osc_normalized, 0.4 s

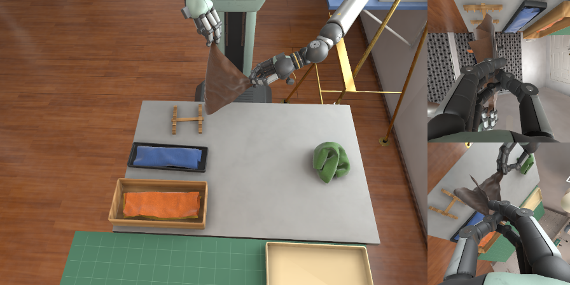R 603 -66 1185, 32 44 -84, 49 68 54, 0, tips 0 -2 144, 23 -8 143, 0 11 149, -23 -5 143. L 626 79 1021, 22 -89 -39, 97 17 16, 0, tips 0 2 144, 23 3 143, 0 -10 150, -23 7 143. Base. Camera 1445 10 1870, -54 -6 -84, -6 100 -4

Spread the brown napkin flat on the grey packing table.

[-0.031, -0.011, -0.049, -0.172, -0.169, 0.334, 1.00, 0.000, 0.000, 0.000, 0.000, 0.000, 0.000, 0.000, 0.000, 0.000, 0.000, 0.000, 0.000, -0.039, 0.089, 0.044, 0.127, -0.025, 0.001, 0.99, 0.000, 0.000, 0.000, 0.000, 0.000, 0.000, 0.000, 0.000, 0.000, 0.000, 0.000, 0.000, 0.000, 0.000, 0.000]
